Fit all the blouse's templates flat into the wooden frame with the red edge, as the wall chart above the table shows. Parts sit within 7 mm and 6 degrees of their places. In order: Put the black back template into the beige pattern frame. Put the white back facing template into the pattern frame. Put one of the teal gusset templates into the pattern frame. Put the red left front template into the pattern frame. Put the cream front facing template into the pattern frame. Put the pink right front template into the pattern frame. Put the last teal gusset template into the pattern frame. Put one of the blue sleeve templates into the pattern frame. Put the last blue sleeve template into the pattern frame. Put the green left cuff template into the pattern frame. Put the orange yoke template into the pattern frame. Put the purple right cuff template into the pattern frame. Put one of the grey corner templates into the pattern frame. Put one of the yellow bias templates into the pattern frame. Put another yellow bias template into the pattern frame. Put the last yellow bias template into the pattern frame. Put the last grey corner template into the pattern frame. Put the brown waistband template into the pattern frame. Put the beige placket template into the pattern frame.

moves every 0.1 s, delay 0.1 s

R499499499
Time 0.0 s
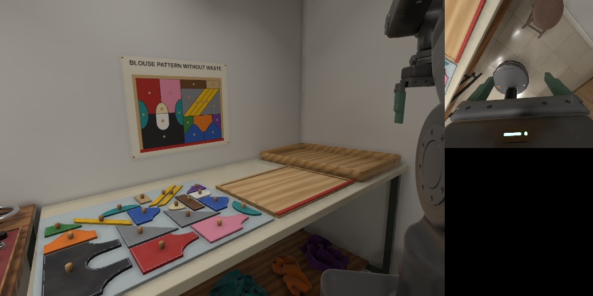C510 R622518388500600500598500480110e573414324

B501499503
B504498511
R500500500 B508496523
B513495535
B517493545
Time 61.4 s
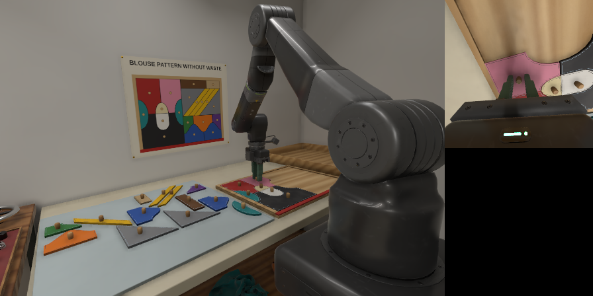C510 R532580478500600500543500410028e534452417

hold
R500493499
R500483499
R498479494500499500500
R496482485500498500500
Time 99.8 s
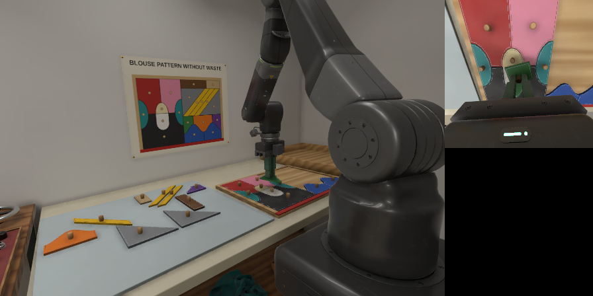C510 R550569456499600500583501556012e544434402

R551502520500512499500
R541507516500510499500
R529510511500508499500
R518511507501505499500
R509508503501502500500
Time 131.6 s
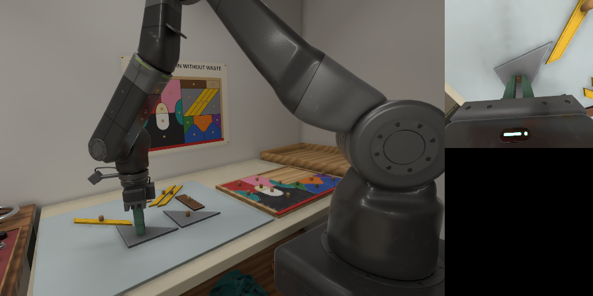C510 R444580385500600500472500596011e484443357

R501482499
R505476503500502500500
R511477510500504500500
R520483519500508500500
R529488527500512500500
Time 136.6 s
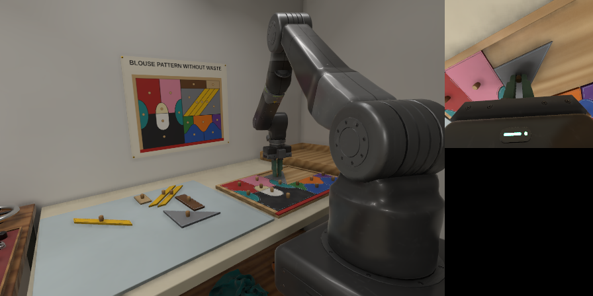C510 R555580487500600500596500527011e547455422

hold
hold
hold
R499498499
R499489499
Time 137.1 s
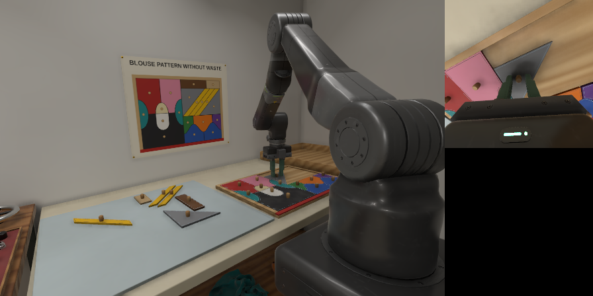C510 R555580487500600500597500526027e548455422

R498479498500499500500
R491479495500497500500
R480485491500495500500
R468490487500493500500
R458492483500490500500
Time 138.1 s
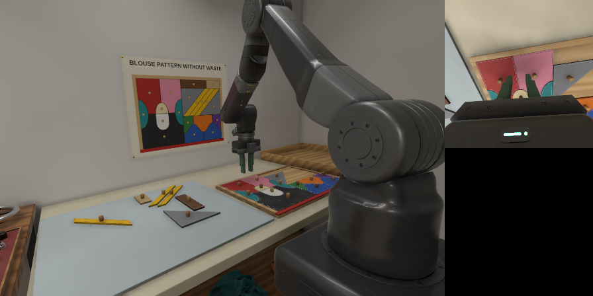C510 R515570473500600500582500557027e526446409

R437499476500484501500
R438499476500485501500
R438499476500485500500
R437499476500485500500
R438499476500485501500
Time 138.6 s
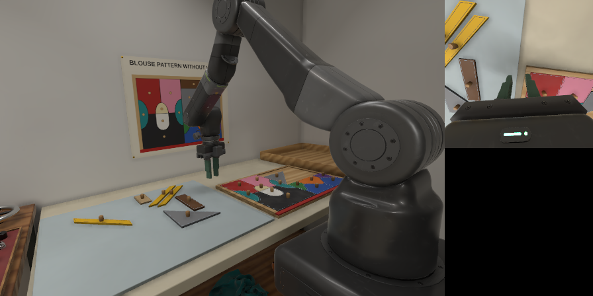C510 R477570461501600500560499580027e508448400

R441500477500485501500
R445500479500486501500
R454503482499489500500
R465506486499491500500
R477508491500494501500
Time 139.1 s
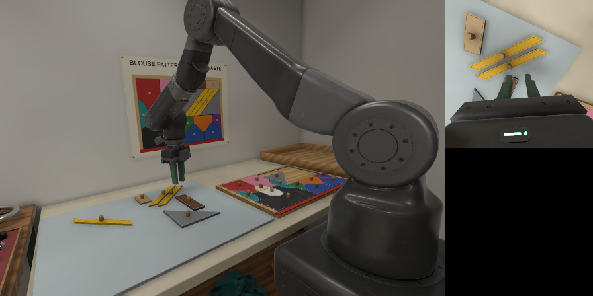C510 R451573452501600500542500591027e494455394

R487507495500497501500
R495504497
hold
hold
hold
hold
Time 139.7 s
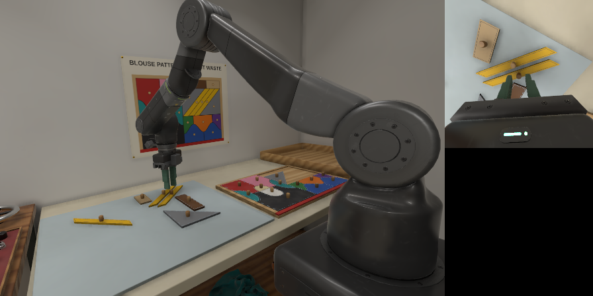C510 R449574451500600500540500591027e492457393

hold
R502499500
hold
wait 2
R502507499
R503514499500499500500
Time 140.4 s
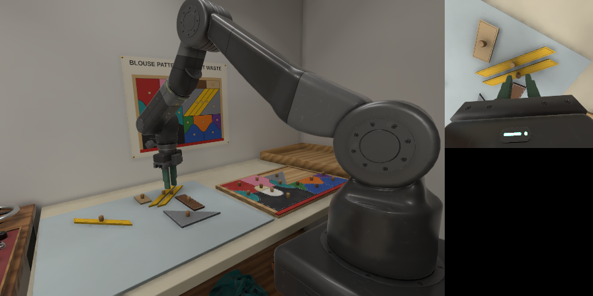C510 R449575451500600500540500591027e492458394

R502515499
R501510499
R501505499
hold
hold
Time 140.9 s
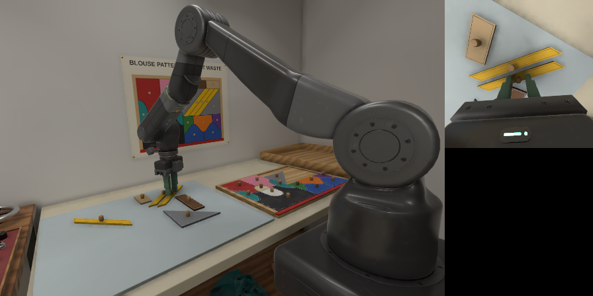C510 R449580451500600500540500592027e490460395

R501499500501500500472
hold
hold
hold
hold
hold
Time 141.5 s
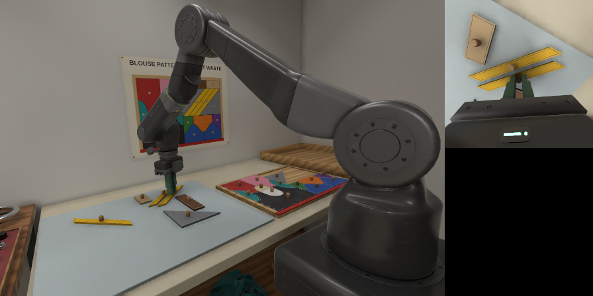C510 R449580451500600500540500592012e490460395

R501497500
R501487499
R503477500
R510476503
R520481507
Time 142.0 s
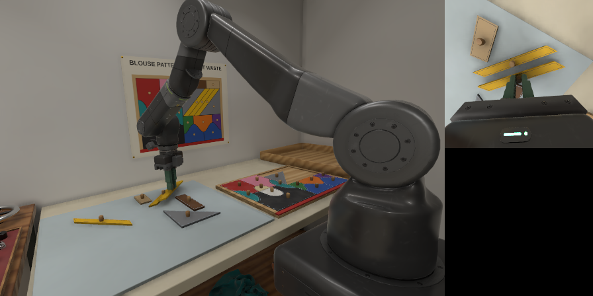C510 R451573451500600501540499592012e493455393

R532486511
R543490515
R553494518
R559498521500501500500
R562499522
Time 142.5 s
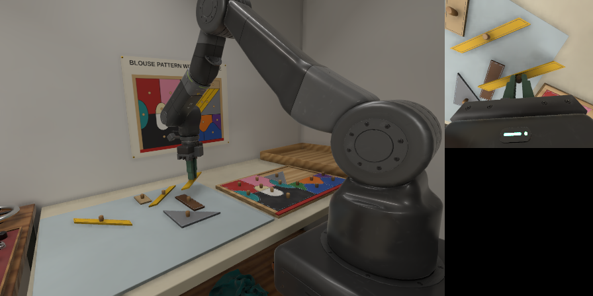C510 R475569459500600500540500592012e506448398

R563499522
R563499521
R563499521
R562499522
R562499522
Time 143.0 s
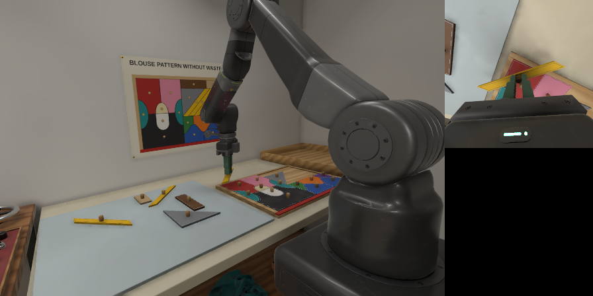C510 R509569470500600500540500591012e524445406

R562500521
R562499521500501500500
R562499522
R562499522
R559500520
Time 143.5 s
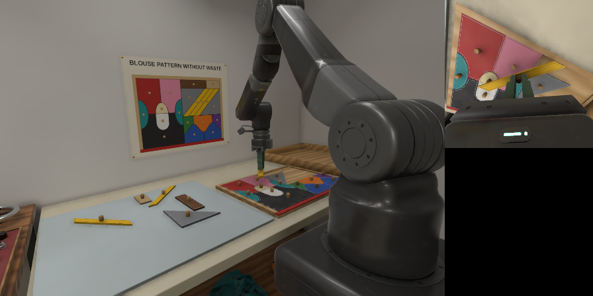C510 R543569482499600500541501591012e542446414

R555500518
R545504515
R535509512
R523511508
R514510504
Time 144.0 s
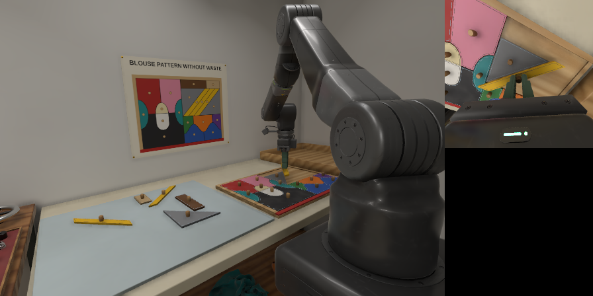C510 R566572489499600500541501591012e554452421

R506506501
hold
hold
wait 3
R498499498
hold
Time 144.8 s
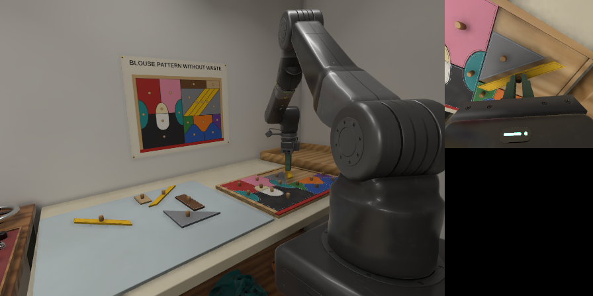C510 R567574489500600500541500591012e555453422

hold
hold
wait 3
R500504498
R500510498
R500513498
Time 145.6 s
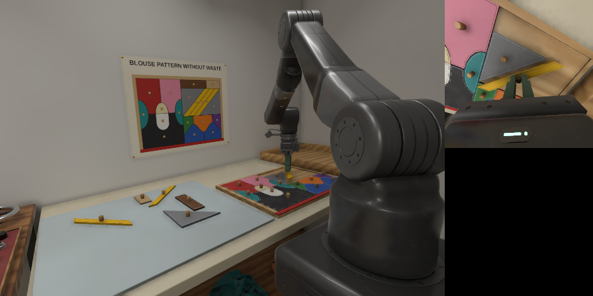C510 R567576489500600500541500591012e555454423

R499511498
R497506496
R496502493
R497499494
hold
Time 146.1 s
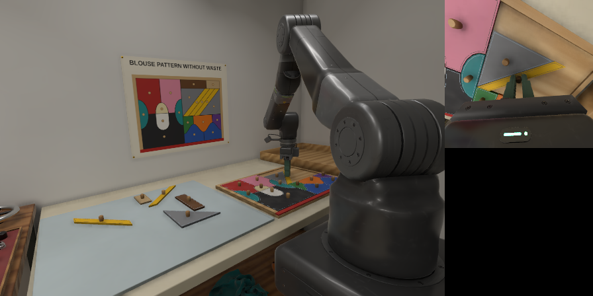C510 R566580487500600500541500591012e554455423

hold
hold
R500499499500500500516
hold
hold
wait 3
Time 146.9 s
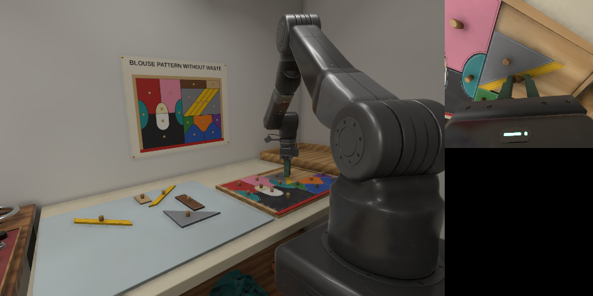C510 R566580487500600500541500591028e554455423

R499494499
R499483499
R494478497
R485482494500499500500
R473487490500498500500
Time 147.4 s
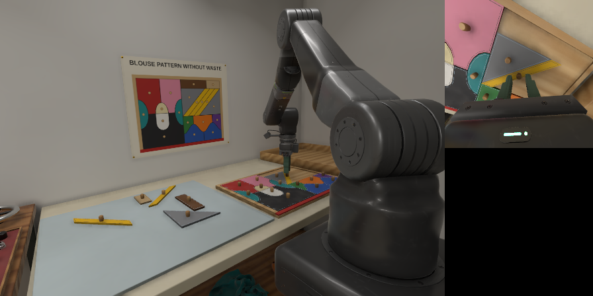C510 R564574487500600500541500591028e553451420

R461491487500497500500
R450494483500496500500
R441497480500495500500
R436498478500494500500
R434499478500494500500
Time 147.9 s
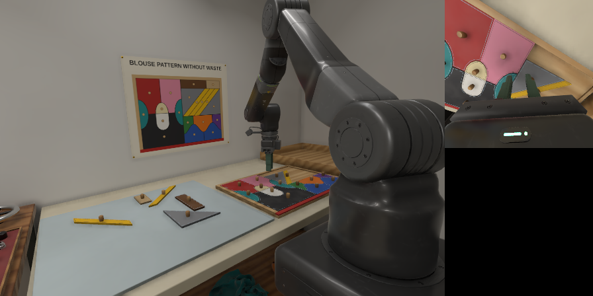C510 R539571480500600500534500594028e537446413

R434499477500495500500
R434499478500495501500
R435499478500494501500
R435500478500494500500
R435500478500494500500
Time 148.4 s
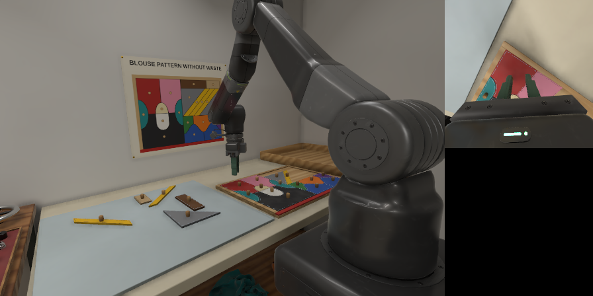C510 R503570469500600500524500597028e518447405

R435499478500495501500
R435499478500495501500
R435499478500494500500
R436500479500494500500
R440499480500495501500
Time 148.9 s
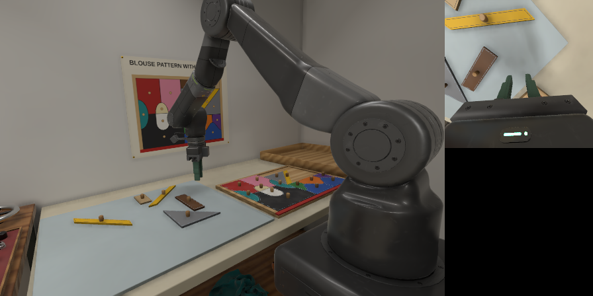C510 R466570459501600500514500599028e500452397

R448501482500496501500
R458505485500496501500
R469508490500497501500
R481508494
R491505497
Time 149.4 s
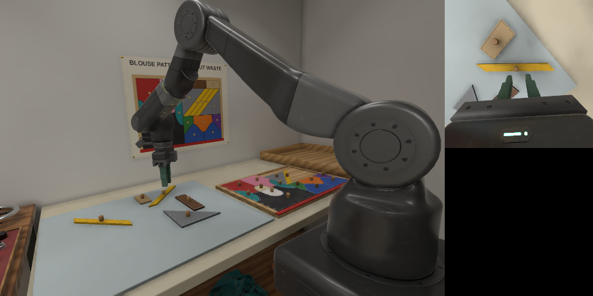C510 R443573452500600500507500600028e489460393

R497502498
hold
R502499500500499500500
R502499500
hold
